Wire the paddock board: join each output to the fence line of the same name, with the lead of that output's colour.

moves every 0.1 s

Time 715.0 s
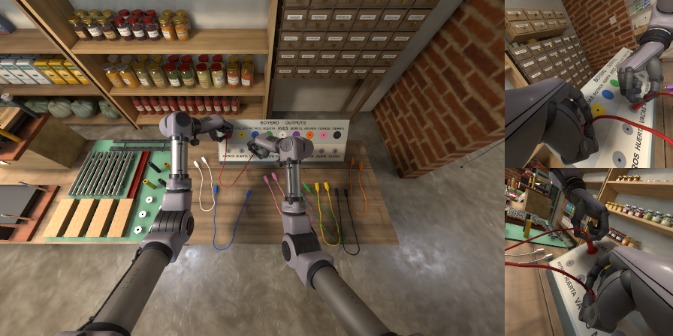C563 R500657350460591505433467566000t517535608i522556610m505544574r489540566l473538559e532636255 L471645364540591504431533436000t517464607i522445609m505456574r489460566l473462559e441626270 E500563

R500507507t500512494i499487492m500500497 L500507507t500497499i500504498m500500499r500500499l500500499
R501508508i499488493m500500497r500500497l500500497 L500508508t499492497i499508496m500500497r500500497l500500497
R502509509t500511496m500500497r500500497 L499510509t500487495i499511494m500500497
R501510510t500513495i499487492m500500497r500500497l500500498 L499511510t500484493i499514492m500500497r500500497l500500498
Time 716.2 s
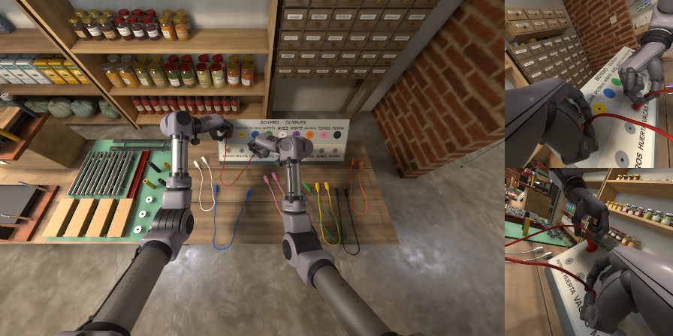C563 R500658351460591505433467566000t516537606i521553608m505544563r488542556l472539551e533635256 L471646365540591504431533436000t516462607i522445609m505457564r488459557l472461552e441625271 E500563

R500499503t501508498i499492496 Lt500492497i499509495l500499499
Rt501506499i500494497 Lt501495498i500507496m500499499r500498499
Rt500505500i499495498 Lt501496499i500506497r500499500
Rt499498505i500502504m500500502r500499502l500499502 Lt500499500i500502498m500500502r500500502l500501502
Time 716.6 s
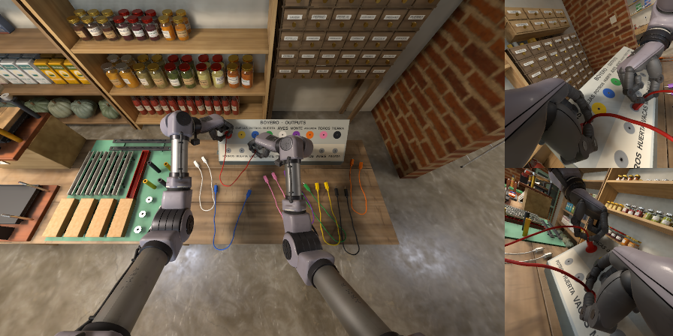C563 R500658351460591505433467566000t516537607i521553610m505545563r488543556l472540551e533635256 L471646365540591504431533436000t516462607i522446610m505455563r488457556l472460551e441625271 E500563

Rt499484512i501518512m500499506r500499505l501498505 Lt500505501i501494499m500501507r500503506l500501504
Rt499471515i503533514m500497509r500497507l500499505 Lt499510502i501490500m500501507r500501507l501502508
Rt498467512i503536511m500499508r500498507l500499505 Lt499511503i501489501m500500506r500502507l501502506
Rt500480505i502519503m500500506r500499505l500499504 Lt498510502i500494501m500500506r500501505l500501504
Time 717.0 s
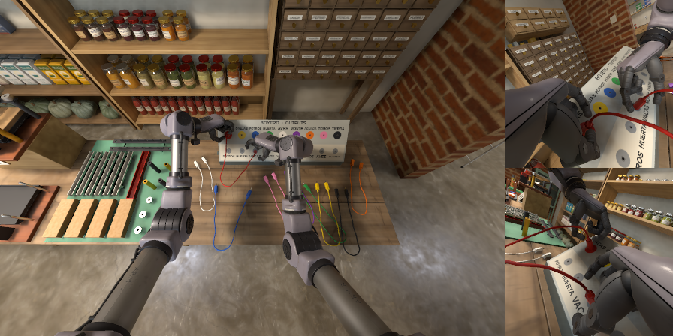C563 R500658352460591505433467566043t515507623i524586624m505543572r489540564l473538557e533635256 L471646365540591504431533436011t515472609i523435610m505456571r489460564l473462559e441625271 E500563

Rt500493501m500501503r500500503 Lt500503500m500500504
hold
R500499500r500500501 L500499500
R503494500 L498495500t500499500
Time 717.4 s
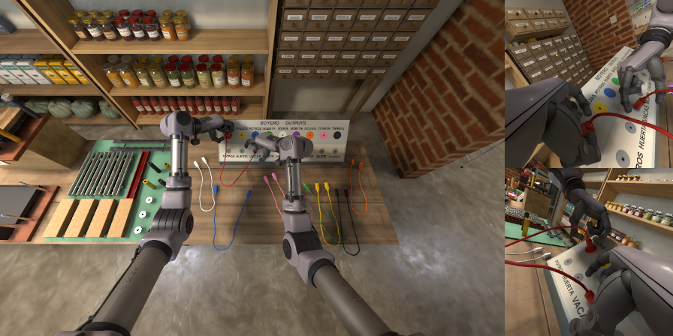C563 R500658352460591505433467566047t515504623i524589625m505543574r489540566l473537559e533635256 L471646365540591504431533436013t516473609i523434610m505456574r489460566l473462559e441625271 E500563

R505487498 L496489499
R506478492 L495483495
R506473485501499499500 L494479490
R506473484506496497500 L495478486503500503500
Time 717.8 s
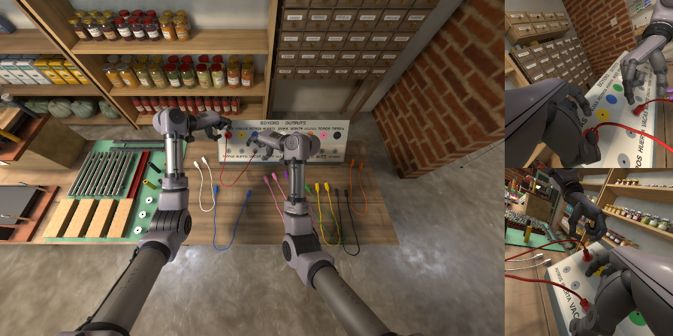C563 R503648348461592507432466565047t515504623i524589625m505543574r489540566l473537559e533636255 L468638362540592504431533436012t515473609i523434610m505456574r489460566l473462559e440626271 E500563

R508476488510493494500 L496478487507500506500
R509481494513491492500 L497483492510501509500
R508488499513491492500 L497491497510502510500
R507491501514491493500 L497496500511502511500
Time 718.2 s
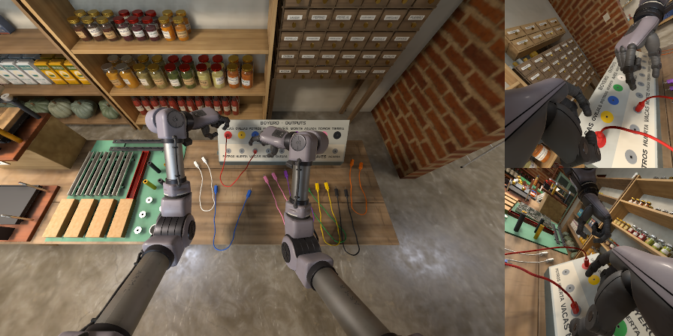C563 R507641346469593520421464549047t515504623i524589625m505543574r489540566l473537559e532637254 L467632360528595518426533442012t515473609i523434610m505456574r489460566l473462559e442629268 E500563

R508492501514491493500 L497499502511501511500
R509493501513491492500 L498500502511501511500
R509493501513491492500 L498499503511501510500
R508492501514491492500 L497499503512501511500
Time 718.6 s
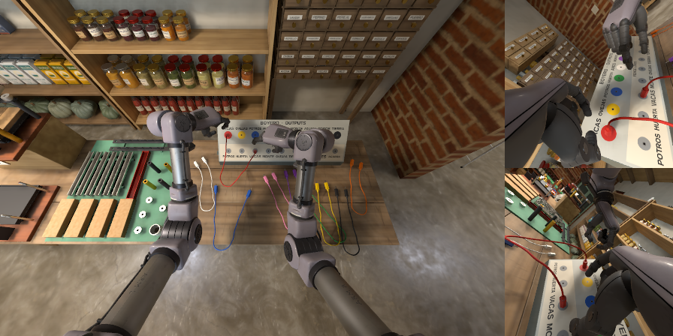C563 R511637347477590536411465529047t515504623i524589625m505543574r489540566l473537559e534637255 L465632362513593534420530448012t515473609i523434610m505456574r489460566l473462559e447631266 E500563

R507493501514491492500 L497500503512501511500
R508494501513491492500 L498501502511501510500
R508493501514491493500 L498500503511501510500
R509493501514491493500 L498500503511501511500
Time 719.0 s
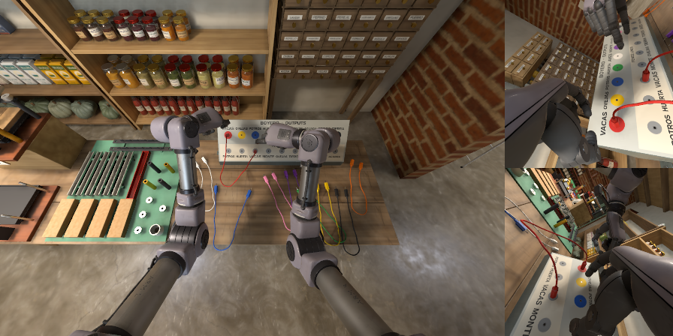C563 R514634348481584551405472510047t515504623i524589625m505543574r489540566l473537559e536637255 L463631363500587549415525455012t515473609i523434610m505456574r489460566l473462559e452633262 E500563

R509494501513491492500 L497501503511501511500
R508494502513491492500 L497501502511501511500
R508493502514491492500 L497501502511501511500
R508494501513492493500 L498500503511501510500
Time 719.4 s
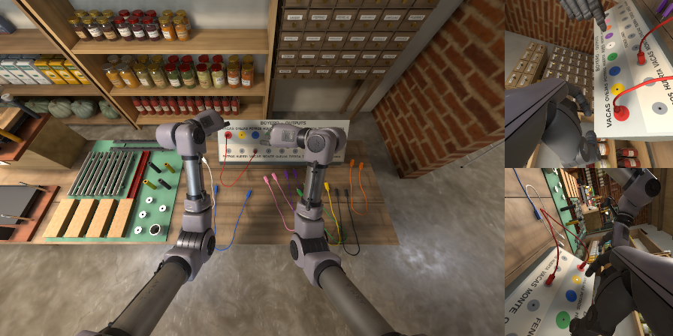C563 R518630349483574565402484492047t515504623i524589625m505543574r489540566l473537559e539638255 L461631365487576563410518460012t515473609i523434610m505456574r489460566l473462559e456635259 E500563

R508495500511493494500 L498500503511501509500
R506496501508494495500 L498501502509500508500
R504497501506496496500 L498501501506500506500
R502498501504498498500
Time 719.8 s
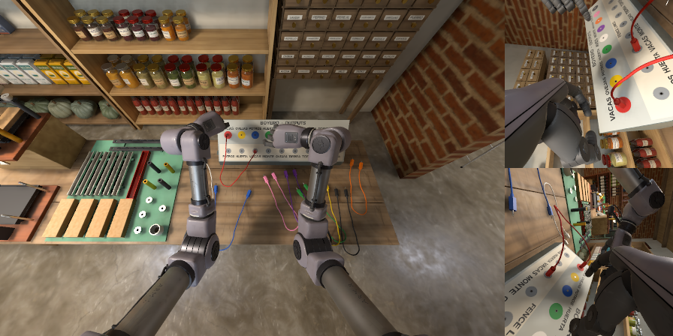C563 R520629349482567572402492484047t515504623i524589625m505543574r489540566l473537559e541638255 L460631366480567572408514462012t515473609i523434610m505456574r489460566l473462559e459637255 E500563

hold
L500500501500500500500
hold
B499499500
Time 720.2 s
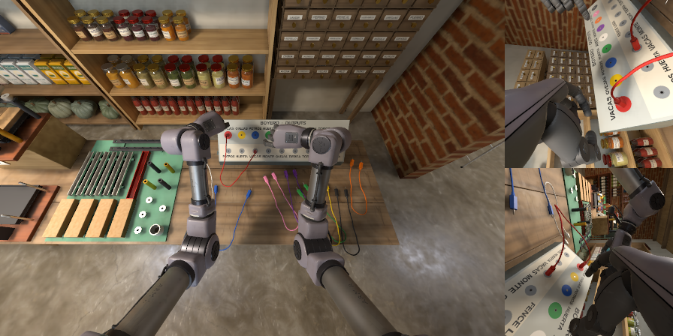C563 R520628349482567572402492483047t515504623i524589625m505543574r489540566l473537559e541638255 L460631366480567572408513462012t515473609i523434610m505456574r489460566l473462559e459637255 E500563

B495495498
L500500499 B487486495
B478475492
B470466489
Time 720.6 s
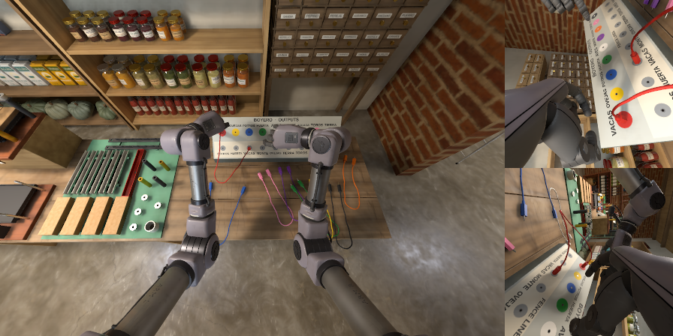C563 R520628350482567572402492483047t515504623i524589625m505543574r489540566l473537559e539638256 L460631367480567572408513462012t515473609i523434610m505456574r489460566l473462559e457637257 E500563

B464459486
B460455485
B459453485
B460455485
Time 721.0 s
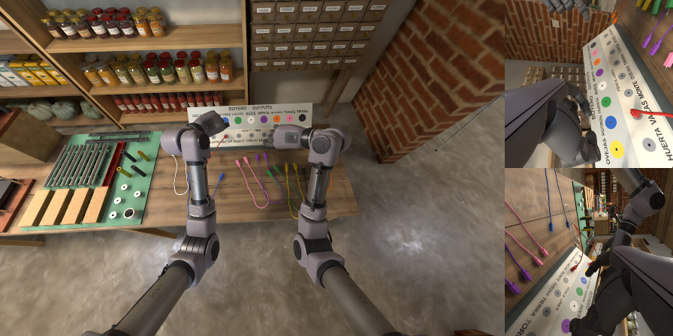C563 R520629349482567572402492483047t515504623i524589625m505543574r489540566l473537559e538638257 L460631366480567571408513462012t515473609i523434610m505456574r489460566l473462559e456637257 E500563

B463458486
B468464488
B474470490
B483480493
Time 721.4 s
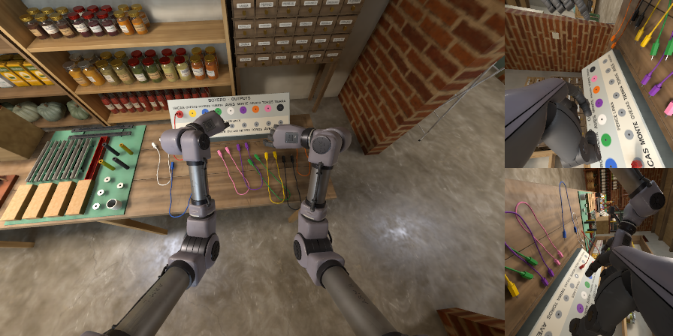C563 R521629349482567572402492483047t515504623i524589625m505543574r489540566l473537559e540638256 L461631366480567571408514462012t515473609i523434610m505456574r489460566l473462559e458637256 E500563

B492491497
hold
hold
hold
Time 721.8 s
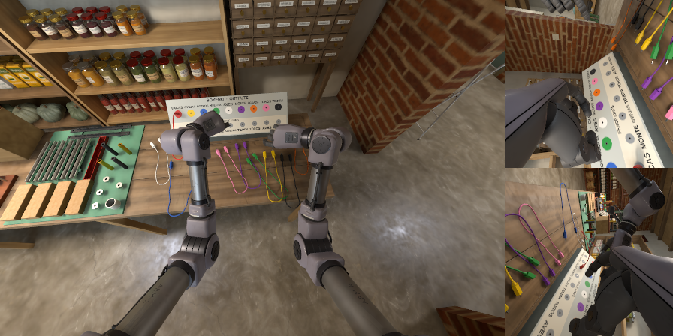C563 R520628350482567572402492483047t515504623i524589625m505543574r489540566l473537559e542638255 L460631366480567572408513462012t515473609i523434610m505456574r489460566l473462559e460637255 E500563

hold
hold
L500500500
hold
hold
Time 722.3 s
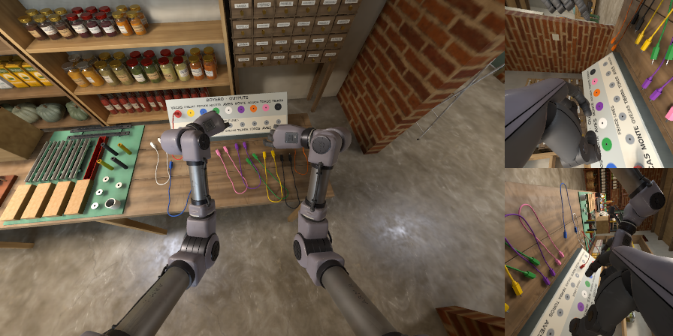C563 R520629349482567572402492483047t515504623i524589625m505543574r489540566l473537559e541638255 L460631366480567572408513462012t515473609i523434610m505456574r489460566l473462559e459637255 E500563

R496507504
R491516508
R484526513
R479534518
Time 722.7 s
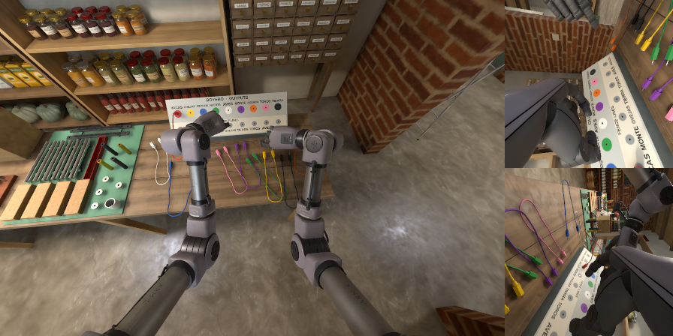C563 R517635353482567572402492483047t515504623i524589625m505543574r489540566l473537559e538638254 L460631366480567572408513462012t515473609i523434610m505456574r489460566l473462559e459637255 E500563

R476539521
R476540521
R476541521500499500500
R475542522
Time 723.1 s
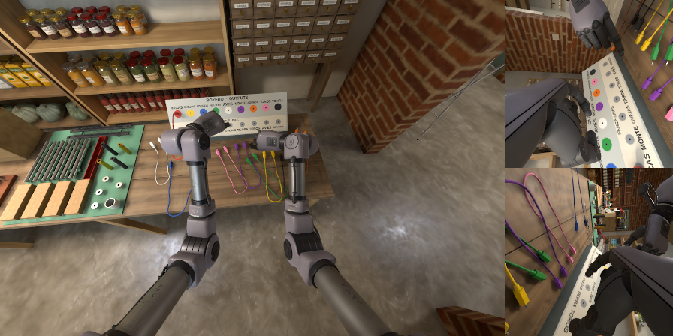C563 R506652362482567571402492483047t515504623i524589625m505543574r489540566l473537559e534635256 L460631366480567572408513462012t515473609i523434610m505456574r489460566l473462559e459637255 E500563

R475541522
R477540521501500500500
R483534517
R490527514
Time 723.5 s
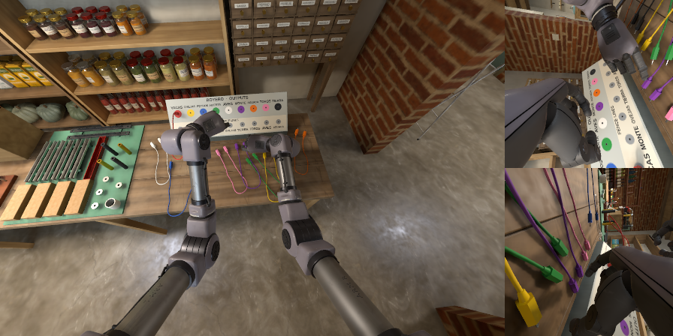C563 R497669371481567572402492482047t515504623i524589625m505543574r489540566l473537559e532629263 L460631366480567572408513462012t515473609i523434610m505456574r489460566l473462559e459637255 E500563

R496521510
R498517508
R499510505
hold
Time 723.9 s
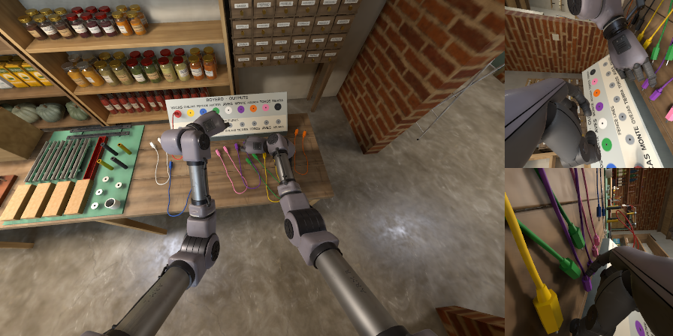C563 R495676375481567572402492482047t515504623i524589624m505543574r489540566l473537559e534624269 L460631366480567572408513462012t515473609i523434610m505456574r489460566l473462559e459637255 E500563

Ri500499500
hold
Rt501502498i500498498
R500503500t501505493i500494493
R499503501
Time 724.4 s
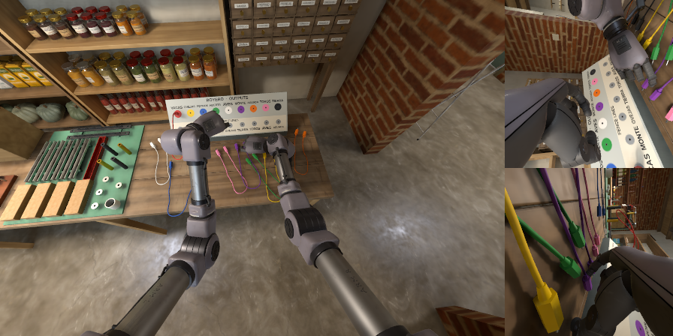C563 R495676375481567572402492482044t515506621i524586622m505543574r489540566l473537559e534623269 L460631366480567572408513462012t515473609i523434610m505456574r489460566l473462559e459637255 E500563

R499504502t501505493i500495493
R499503503500501499500t501505493i500495493
R500503503t501505493i500495493
R499503503t500505495i500495495
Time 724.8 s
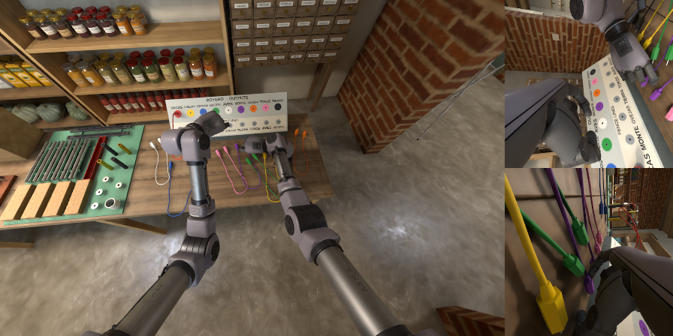C563 R495678376482567572402493483033t516513611i524579612m505543574r489540566l473537559e534621271 L460631366480567572408513462012t515473609i523434610m505456574r489460566l473462559e459637255 E500563

R499503503500501500500t500505497i500495498
R500502503t500505499i500495500
R499502501i500495500
R500502501500501500500t500506500i500495500
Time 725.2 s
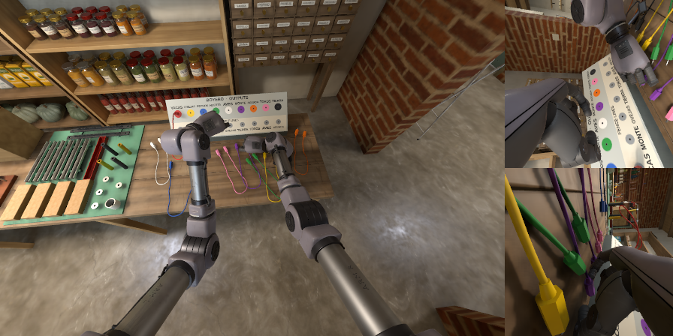C563 R495678377483567572402492484025t516519608i523574609m505543574r489540566l473537559e534619273 L460631366480567572408513462012t515473609i523434610m505456574r489460566l473462559e459637255 E500563

R501502500i500495500
R501502499500501500500i500495500
R501502499500501501500t500502500i500495501
R501502499500501501500t500502500i500496501
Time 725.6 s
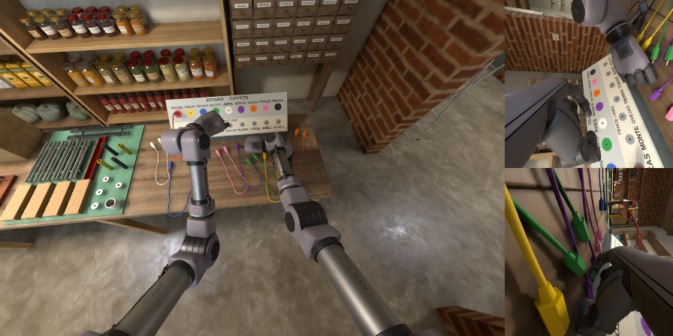C563 R495678377483567572401491485017t516524609i523568609m505543574r489540566l473537559e534619273 L460631366480567572408513462012t515473609i523434610m505456574r489460566l473462559e459637255 E500563

R502502499500501501500i500495500
R501503499499502501500t499502500i499495500
R501503499499502501500t499503500i499495500
R501502499500502501500t500503500i500495500
